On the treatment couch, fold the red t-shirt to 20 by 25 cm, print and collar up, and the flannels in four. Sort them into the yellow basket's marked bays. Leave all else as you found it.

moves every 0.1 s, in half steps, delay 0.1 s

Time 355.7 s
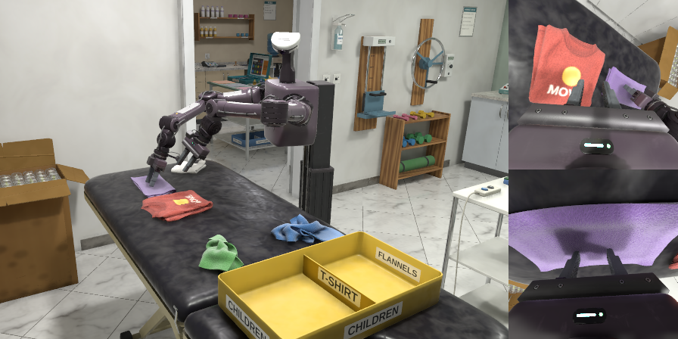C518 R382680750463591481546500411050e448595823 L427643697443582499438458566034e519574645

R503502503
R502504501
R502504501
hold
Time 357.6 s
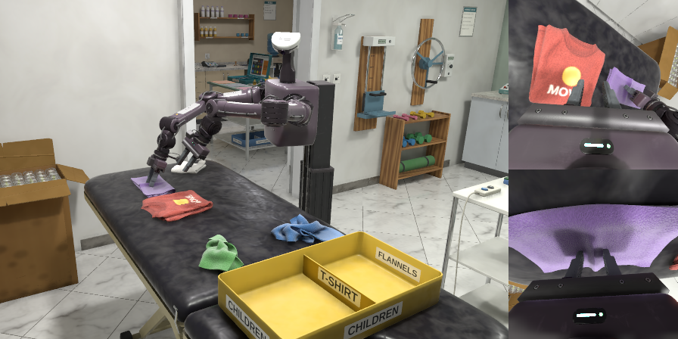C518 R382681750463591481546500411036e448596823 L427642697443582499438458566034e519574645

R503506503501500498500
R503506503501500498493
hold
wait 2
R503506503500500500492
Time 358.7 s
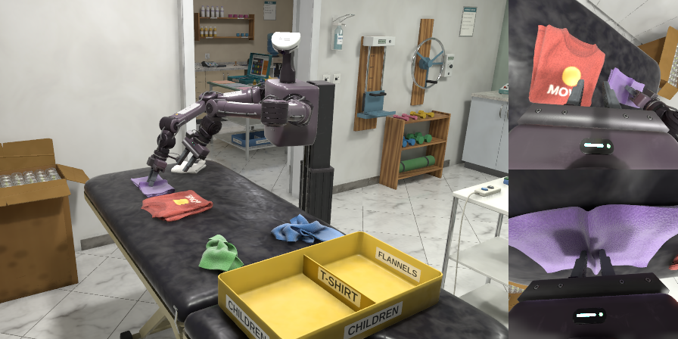C518 R382681750463591481546500411022e448596823 L427642697443582499438458566034e519574645

R502506505
hold
R502506505500500500492
R502506505500500500492
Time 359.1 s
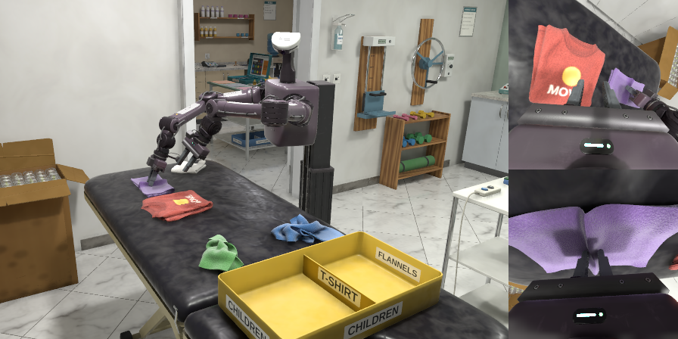C518 R382681750464591481546500411012e448596822 L427643697443582499438458566034e519574645

R502506505501500498494
R503506503501500498494
R505506504502500501495
R505506504502500501495
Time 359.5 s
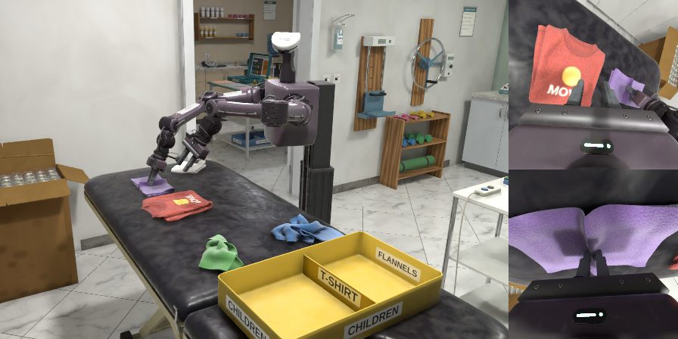C518 R382681750464591480546499411010e448596822 L427643697443582499438458566034e519574645

R502506505500500500495
hold
hold
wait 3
R505502504 L501498503504494500500
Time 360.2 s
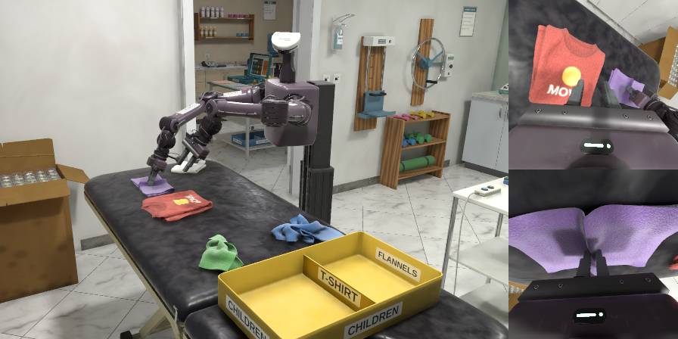C518 R382681750463591480546499411009e448596823 L427642697443582499438458566034e519574645

R505498504 L503498503511486500500
R503494503 L504498502515478500500
R503490503 L504498500518472499500
R503486503 L504496500520470500500e497498503
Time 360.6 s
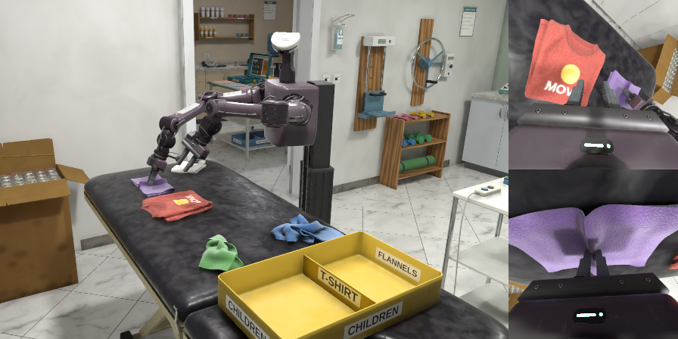C518 R382680750463591481546500411009e448596823 L427643696443582499431454556034e519575645

R504486502 L504496502519472502500
R502484501 L504496502519472502500
R503482499 L504496500520470500500
R504484500 L504498500520470500500
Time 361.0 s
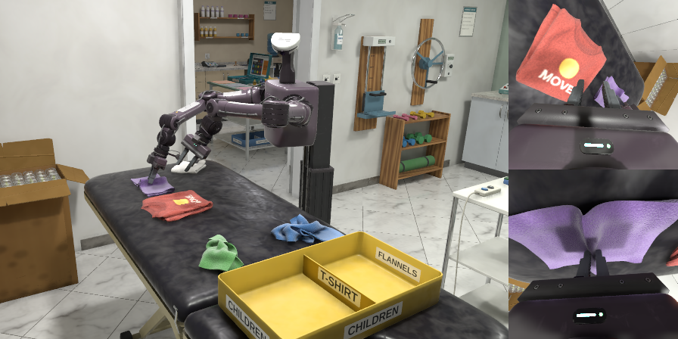C518 R382677750463591481546500411009e448595824 L428642696443582499422447532034e520575645

R504484500 L504498500520472500500
R503484499 L504496500520472500500
R503482499 L504496502520470500500
R504482500 L506498502520470500500
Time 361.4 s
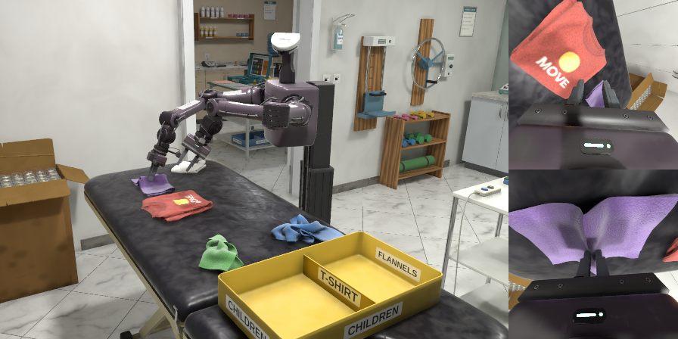C518 R383674749463591481546500411009e448593824 L428642696444583499417444505034e520576644

R504482502 L504498502519472502500
R502482501 L504496500519472502500
R503482499 L504496500522470501500e503498499
R505482498 L504498500520470500500
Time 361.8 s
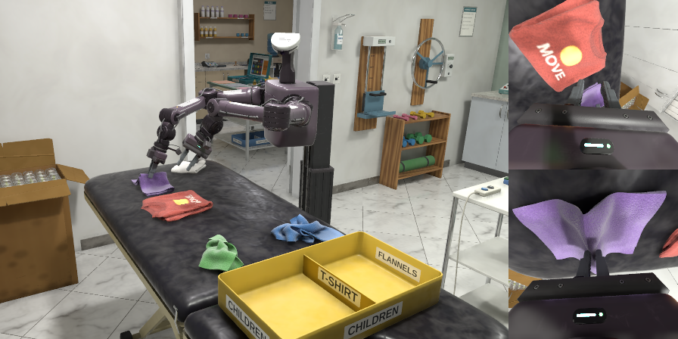C518 R383670749463591481546500411009e448592824 L429641695444583499420445478034e521577644

R505482498 L504498502520472500500
R503482499 L504496502520472500500
R505482498 L504496500519472502500
R506480496 L504498500519470502500
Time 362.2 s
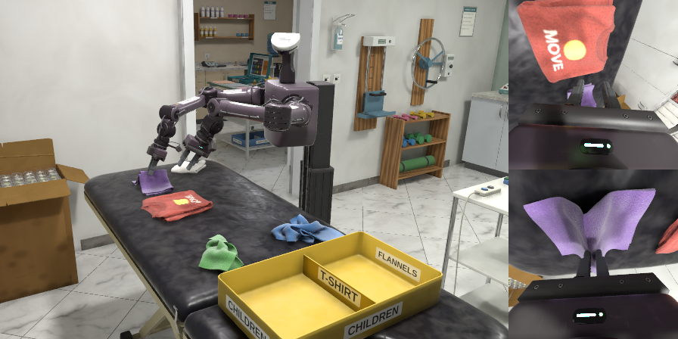C518 R383667748463591481546500411009e447590824 L430641695444583500427451452034e521578644

R506480496499500497500 L506498502520470500500
R506480496 L506496502520472500500
R506480496496500498500 L504496502520472500500
R509478493496500498500 L504498500520472500500
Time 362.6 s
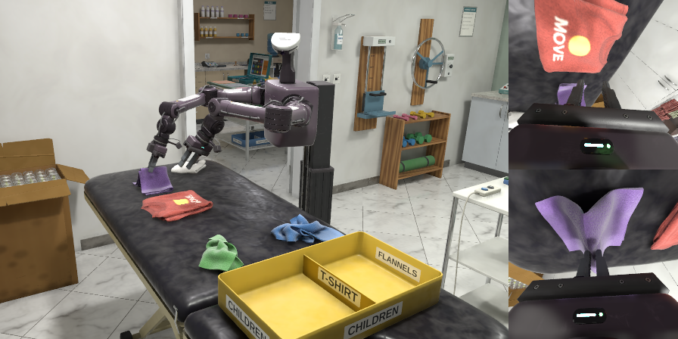C518 R384663747465591480546499411009e447589823 L430641695444583499441459430034e522579643

R509478495496500498500 L504498500520472500500
R508478492496500498500 L504498502520470500500
R508478492496500498500 L504496502519470502500
R510478491497500497500 L504496502519472502500e503498499
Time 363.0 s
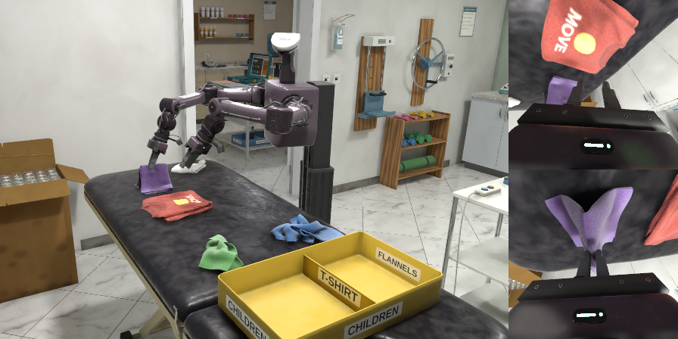C518 R385658745466591478546496411009e447587824 L431641694444583500459472413034e522580643

R510478491495500496500 L504496500520472500500
R510476491494500498500 L504496500520470500500
R509476493494500498500e499488493 L504498500520472500500
R508478492 L504496502517474501500
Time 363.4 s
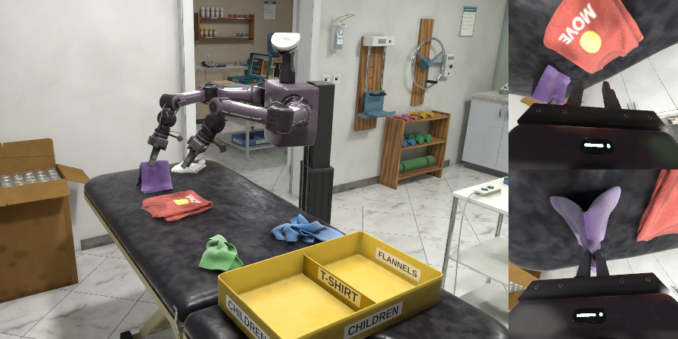C518 R387654742467591475545492411009e447586823 L431640694444583499480486403034e523580643

R508480491496500498500 L504496502515476500500
R509484493494500498500 L504498502513480501500
R506486496 L504498502511486500500
hold
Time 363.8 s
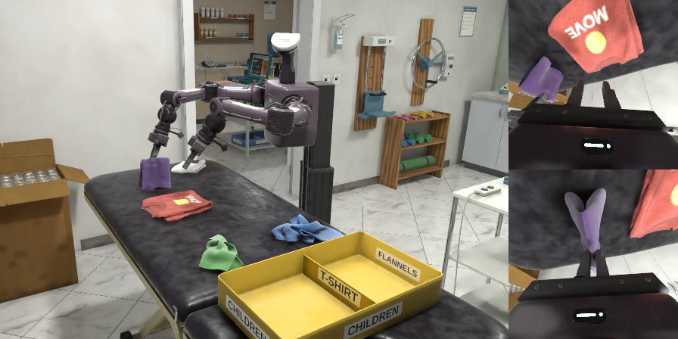C518 R389650740469591473545489412009e447583823 L432640694443582499498498400034e524581643

L501498503502498501500
hold
hold
hold
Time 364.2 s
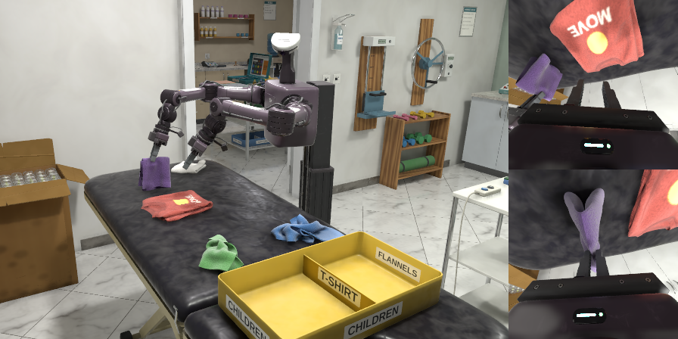C518 R389649740469591472545489412009e448583823 L432640694443582500501501400034e524581642

hold
hold
hold
hold
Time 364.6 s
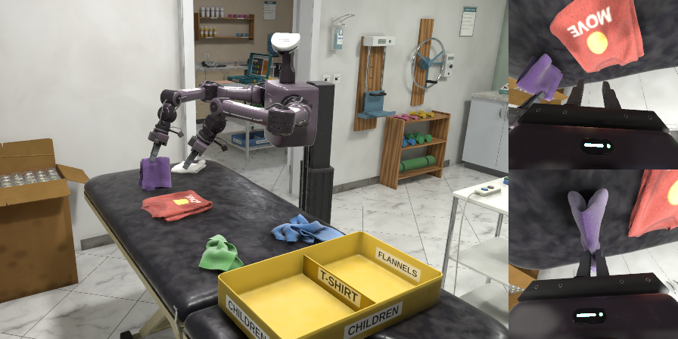C518 R389649740469591472545489412009e448583823 L432640694443582500501501400034e524581642

hold
hold
hold
hold
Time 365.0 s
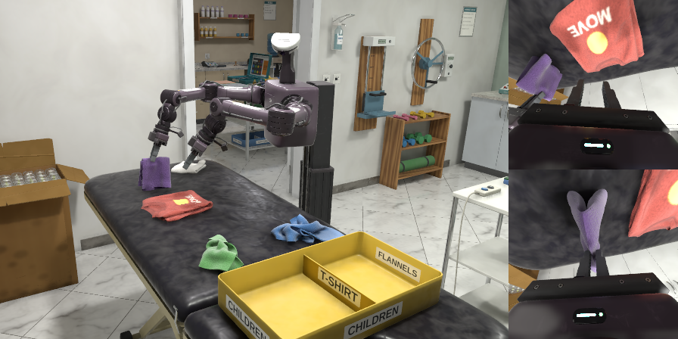C518 R389649740469591472545489412009e448583823 L432640694443582500501501400034e524581642

hold
hold
hold
hold
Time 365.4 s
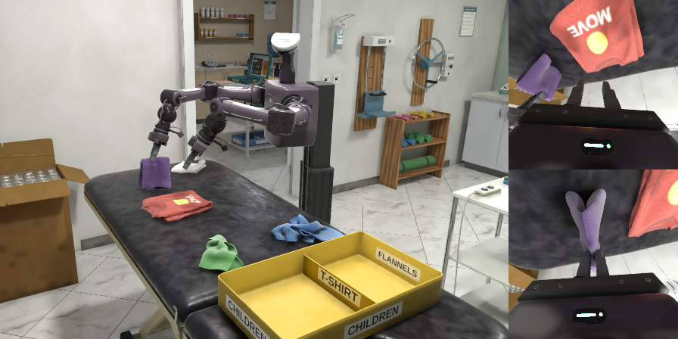C518 R389649740469591472545489412009e448583823 L432640694443582500501501400034e524581642

hold
hold
hold
hold
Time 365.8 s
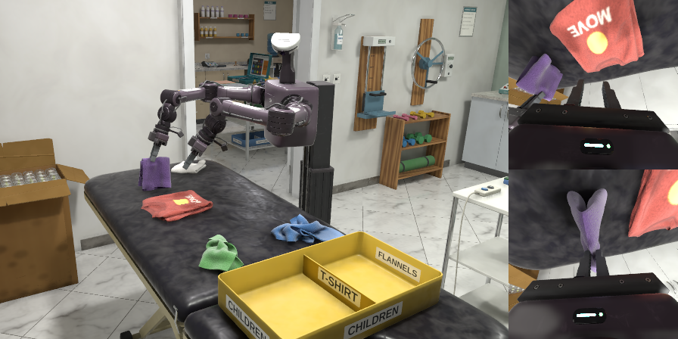C518 R389649740469591472545489412009e448583823 L432640694443582500501501400034e524581642

hold
hold
hold
hold
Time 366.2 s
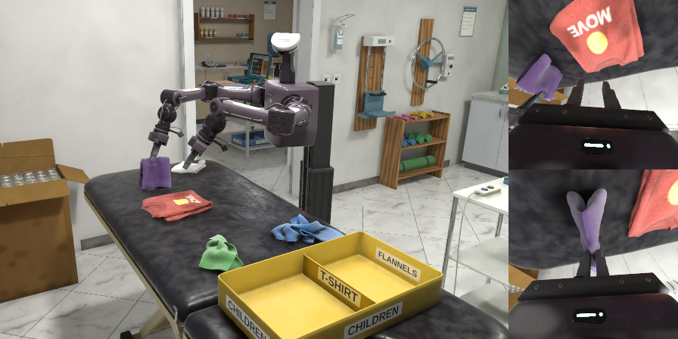C518 R389649740469591472545489412009e448583823 L432640694443582500501501400034e524581642

hold
hold
hold
hold
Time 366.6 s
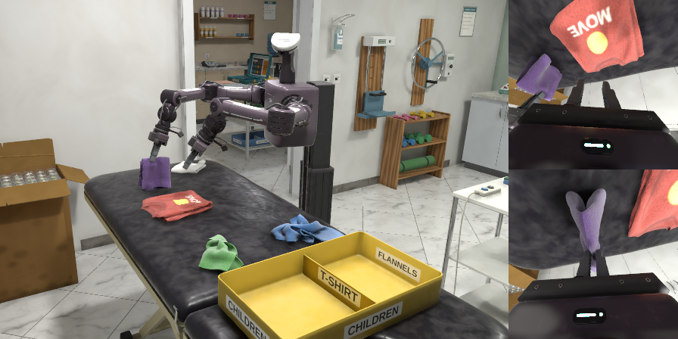C518 R389649740469591472545489412009e448583823 L432640694443582500501501400034e524581642

hold
hold
hold
hold
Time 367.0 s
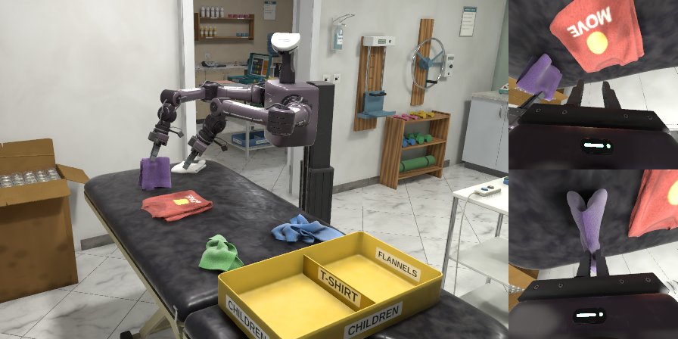C518 R389649740469591472545489412009e448583823 L432640694443582500501501400034e524581642

hold
hold
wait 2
R502498505498500499500
R498494514494500498500
